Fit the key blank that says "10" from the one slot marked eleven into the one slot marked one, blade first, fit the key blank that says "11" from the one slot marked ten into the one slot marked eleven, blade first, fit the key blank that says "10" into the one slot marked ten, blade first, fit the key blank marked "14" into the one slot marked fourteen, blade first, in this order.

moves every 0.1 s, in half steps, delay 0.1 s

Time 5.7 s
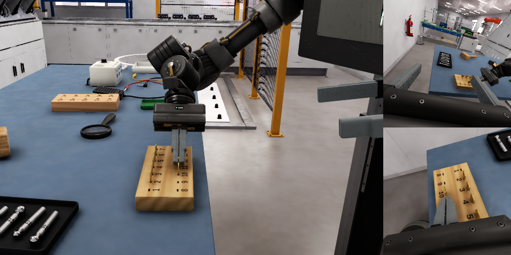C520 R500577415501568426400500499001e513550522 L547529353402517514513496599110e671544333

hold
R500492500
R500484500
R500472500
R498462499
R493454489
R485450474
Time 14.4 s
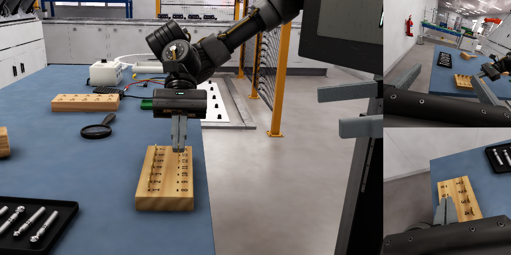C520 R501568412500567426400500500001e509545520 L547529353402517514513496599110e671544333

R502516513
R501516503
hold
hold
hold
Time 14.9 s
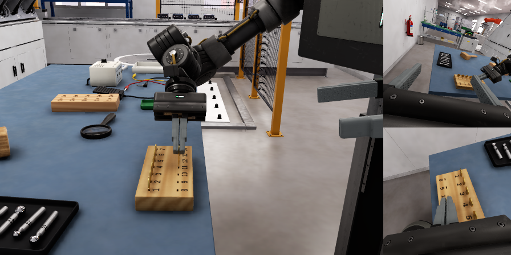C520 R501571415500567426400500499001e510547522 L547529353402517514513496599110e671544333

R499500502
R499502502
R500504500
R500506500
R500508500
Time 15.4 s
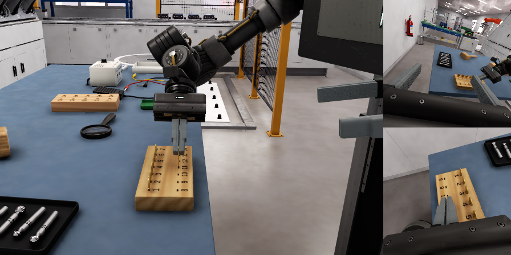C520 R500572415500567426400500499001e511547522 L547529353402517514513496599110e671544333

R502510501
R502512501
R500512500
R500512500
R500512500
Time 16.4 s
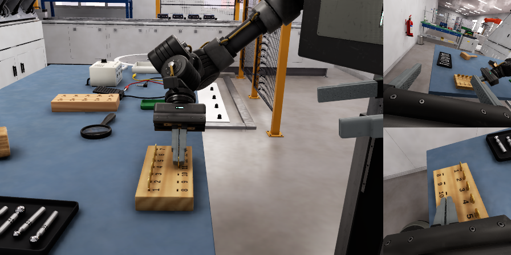C520 R500577415500567426400500500001e513550523 L547529353402517514513496599110e671544333

hold
R502502501501498498519
hold
R500502500500500500500
hold
hold
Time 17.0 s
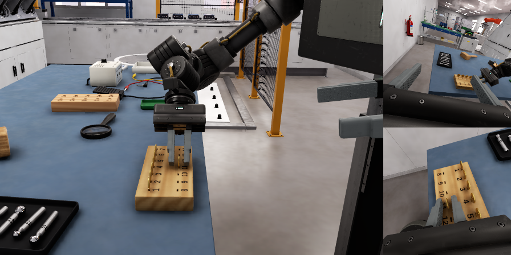C520 R501578415501567426400500499020e513550523 L547529353402517514513496599110e671544333

hold
R499490502
R500478500
R496464495
R492460483
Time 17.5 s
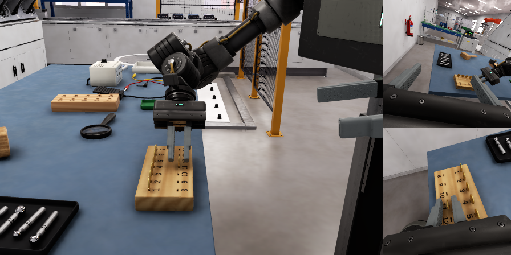C520 R500574415501567426400500499020e511548522 L547529354402517514513496599110e671544333

R479466461
R467480440
R459492426
R460502427498500499500
R466504437e502486440
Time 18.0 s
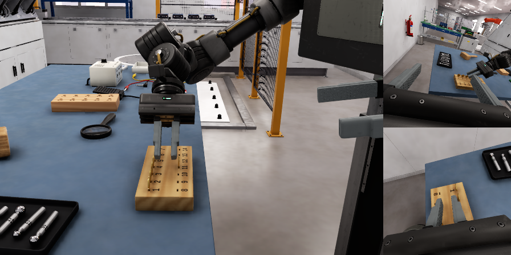C520 R493569400501567426400501499020e507541508 L547529353402517514513496599110e671544333

R472504450497500501500
R480502464
R486502477497500501500
R491502488
hold
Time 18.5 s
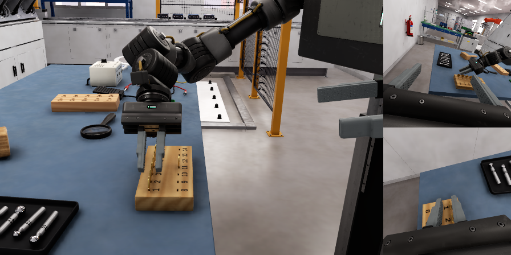C520 R488570392502566425400501498020e508539500 L547529353402517514513496599110e671544334

R499498497
hold
hold
R500508500
R500516500
R500526500
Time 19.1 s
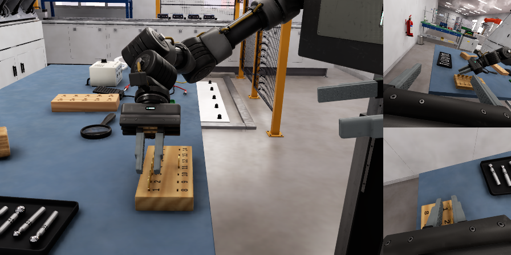C520 R488572391501566425400501499020e508539500 L547529353402517514513496599110e671544334

R500528500499502502500
R500526500
R502518501
R500510500
hold
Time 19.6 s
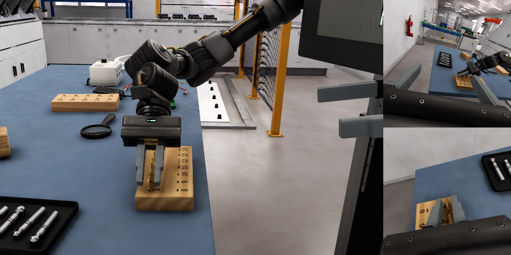C520 R488577391500565424400500500020e510542501 L547529353402517514513496599110e671544334

R500502500
hold
R500500500500500500480
hold
hold
hold
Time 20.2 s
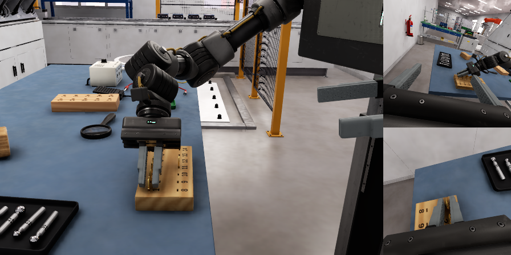C520 R488577391500565424400500500002e510542501 L547529353402517514513496599110e671544334

hold
hold
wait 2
R501492503
R501484503
R500472500
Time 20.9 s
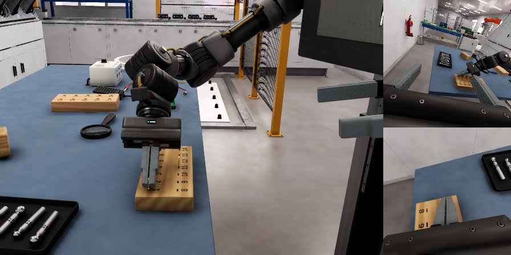C520 R488576391500565424400500500001e509541501 L547529353402517514513496599110e671544334

R502464501
R509456512
R523454528
R540468550
R553486563e509530555
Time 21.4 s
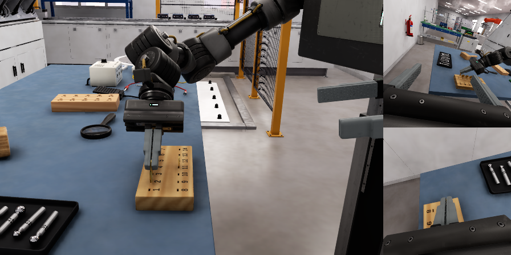C520 R491567395500565424400500500001e507540505 L547529353402517514513496599110e671544334

R551506562
R541518548
R524526529
R512524515
R505516503
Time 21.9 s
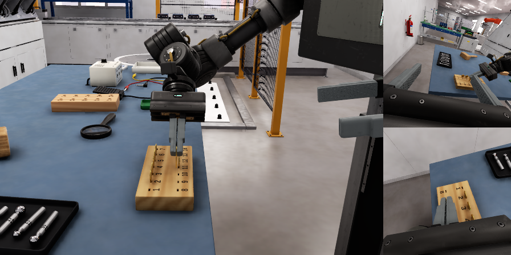C520 R500570407500565424400500500001e511547515 L547529354402517514513496599110e671544333

R502510501
R500504500500498500500
hold
hold
hold
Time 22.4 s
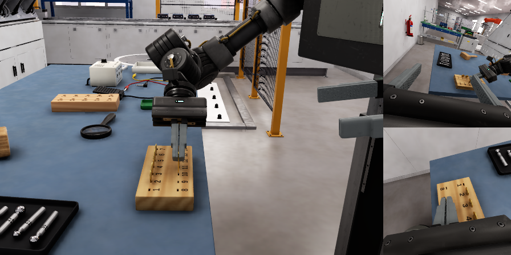C520 R501571407501565424400500499001e511547516 L547529353402517514513496599110e671544333

R500502500
R500504500
R502506501
R501506503
R499508502
R500510500
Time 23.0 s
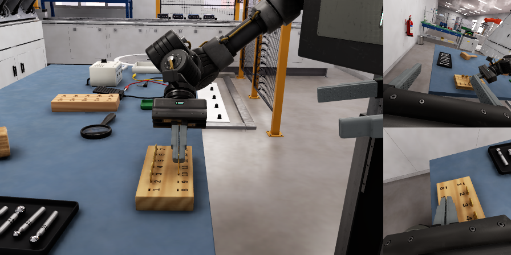C520 R501572407501565424400500499001e512548516 L547529353402517514513496599110e671544333

R500512500
R500514500
R500512500
R500512500
R500512500
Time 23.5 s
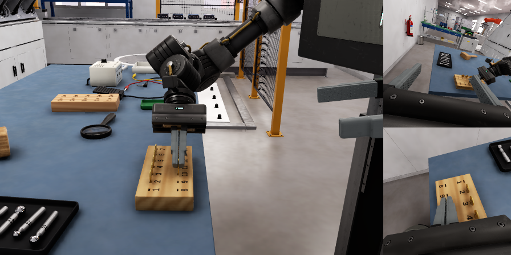C520 R501575407501565424400500499001e513549516 L547529353402517514513496599110e671544333

R500512500
R500510500
hold
hold
R502502501501500498519
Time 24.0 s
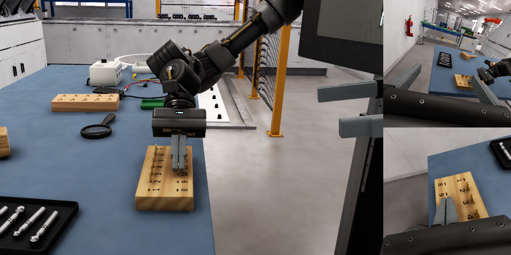C520 R501577407501565424400500499001e513550517 L547529354402517514513496599110e671544333

hold
hold
hold
hold
hold
R497490501
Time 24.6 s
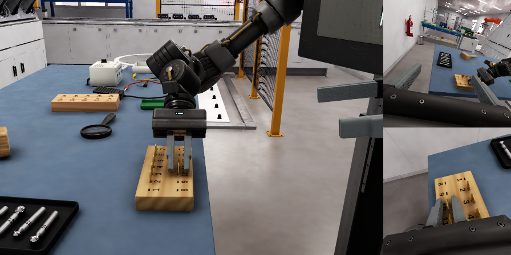C520 R501578407501566425400500499020e513550517 L547529353402517514513496599110e671544333

R497478501
R495464497
R490460494
R471468482
R455482475
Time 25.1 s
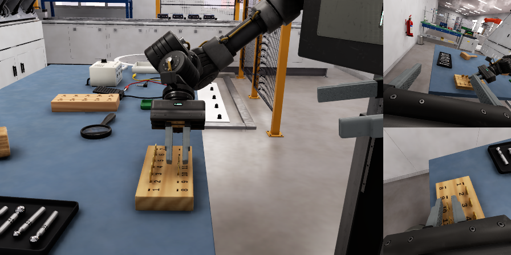C520 R499571406501565424400500499020e510545514 L547529353402517514513496599110e671544333

R451496470
R457502474
R468506483
R478500489
R488502493
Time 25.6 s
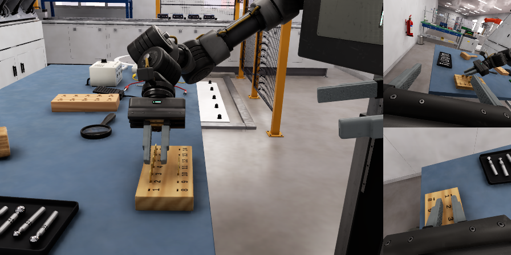C520 R489570400502566425400501498020e507540508 L547529353402517514513496599110e671544333

R493500496
hold
hold
hold
R500508500e507508497
R500516500e509512496
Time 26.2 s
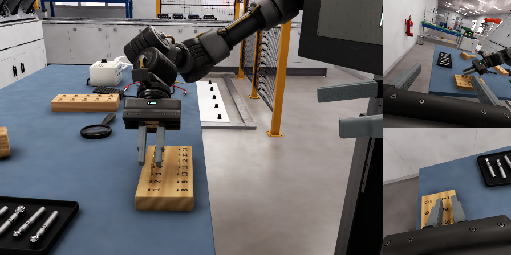C520 R488570399501566424400500499020e507540507 L547529353402517514513496599110e671544333

R500524500
R500528500502500501500
R500526500
R500518500
R502510501
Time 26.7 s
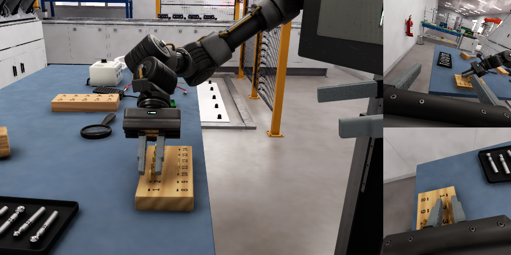C520 R487576399501566425400500499020e509543507 L547529353402517514513496599110e671544333

R502506501
hold
hold
R500500500500500500480
hold
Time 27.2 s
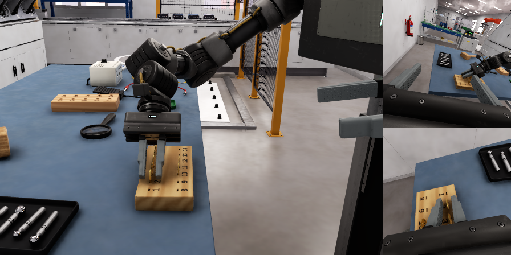C520 R488577399501566425400500499019e509543507 L547529353402517514513496599110e671544333

hold
hold
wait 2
R500492500
R500484500
R499472502
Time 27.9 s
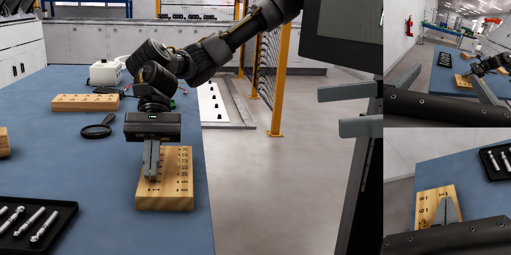C520 R488576399501566425400500499001e509543507 L547529353402517514513496599110e671544333

R501462503
R503446511
R508440526
R517448557
R527464587
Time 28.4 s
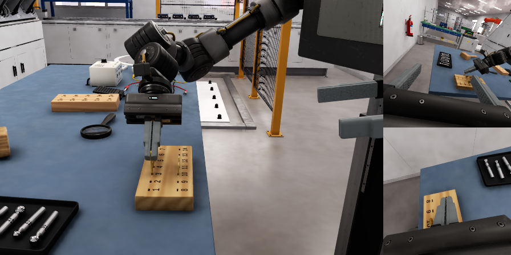C520 R489565403501566425400500499001e505539511 L547529353402517514513496599110e671544333

R533484607e498504607
R539496613e505504615
R538508610
R535514601
R527528578
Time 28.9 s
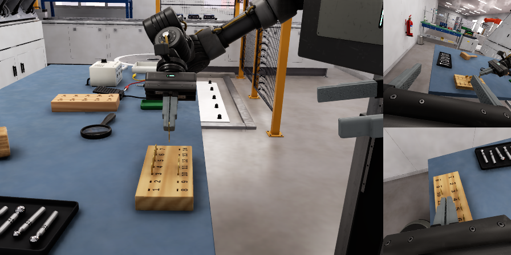C520 R497562428500566425400499499001e507540537 L547529354402517514513496599110e671544333

R519540554
R511542528
R504534512
R501520503
R500510500
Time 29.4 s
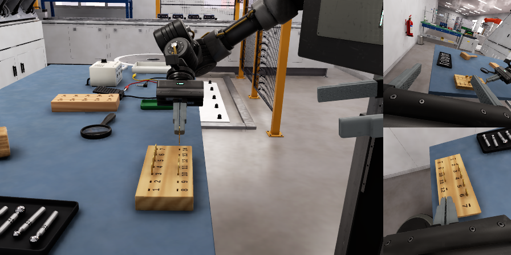C520 R500571438501566425400500499001e513545546 L547529353402517514513496599110e671544333

hold
hold
hold
R500502500
R500504500
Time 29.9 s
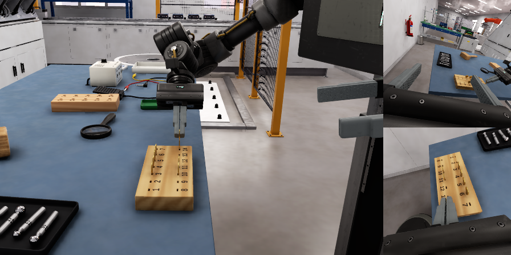C520 R500571438501566425400500499001e513545546 L547529353402517514513496599110e671544333

R502506501
R501506503
R499508502
R500510500
R500512500
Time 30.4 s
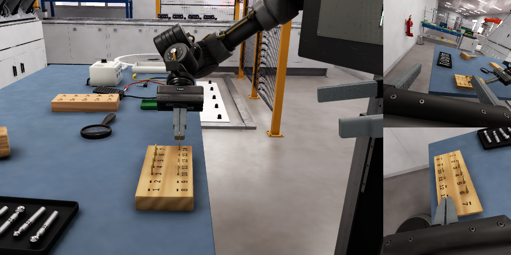C520 R500573438501566425400500499001e514546546 L547529353402517514513496599110e671544333

R500512500
R500512500
R502512501
R502512501
R500512500
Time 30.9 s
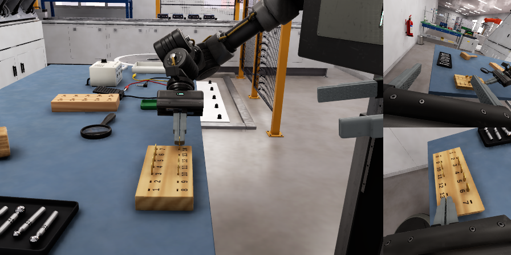C520 R500576438501566425400500499001e515547547 L547529353402517514513496599110e671544333

R500510500
hold
hold
R500502500500500500519
hold
hold
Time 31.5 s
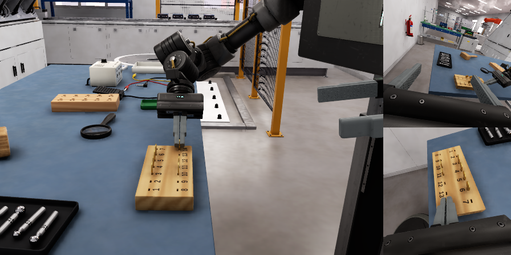C520 R500577438501566425400500499005e516548547 L547529353402517514513496599110e671544333

hold
R500500500
hold
R502498501
R500488500
R499476502
R499452506
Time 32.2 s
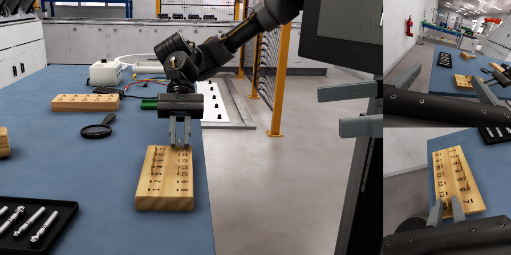C520 R500576438501566425400500499020e515547547 L547529353402517514513496599110e671544333

R500434519
R501422540
R501422564
R499430582
R499436591500500500519
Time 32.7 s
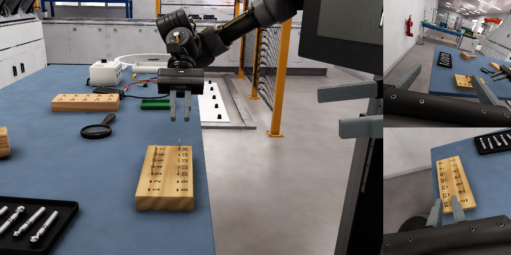C520 R500560448500566425400500499020e511536556 L547529353402517514513496599110e671544333

R500446589
R502454581498500499535
R501466564
R500474547
R499484528501498498500
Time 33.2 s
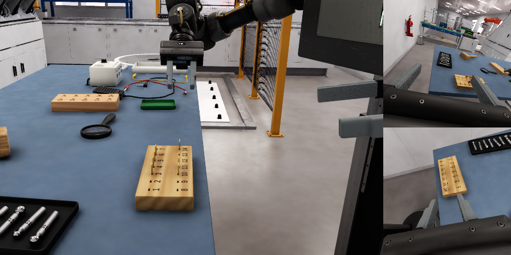C520 R500548467500565424400500500055e515525574 L547529354402517514513496599110e671544333

R499492513
R500498504
hold
hold
hold
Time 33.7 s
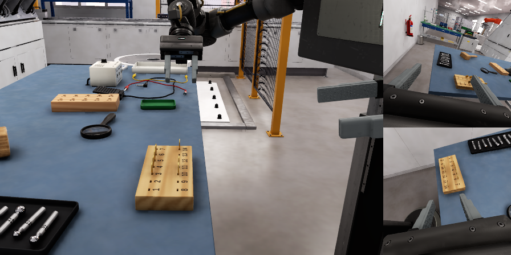C520 R500547470501566425400500499055e516524575 L547529353402517514513496599110e671544333

hold
hold
hold
hold
hold
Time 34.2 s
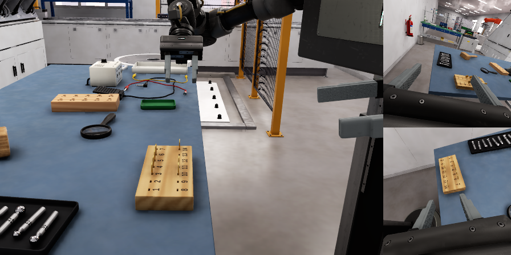C520 R500547470501566425400500499055e516524575 L547529353402517514513496599110e671544333

done
